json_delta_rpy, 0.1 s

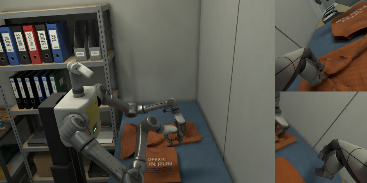R 604 22 223, 24 8 -97, 92 30 26, 32, tips 15 27 134, 25 75 135, 6 75 135, -11 75 131. L 660 376 53, 0 0 -100, -51 86 0, 0, tips 16 -35 134, 24 -51 135, 5 -51 136, -11 -52 131. Base. Camera 544 -1156 1077, -11 91 -40, 99 9 -7

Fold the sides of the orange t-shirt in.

{"left": {"position": {"x": 0.1, "y": -1.4, "z": -2.0}}}
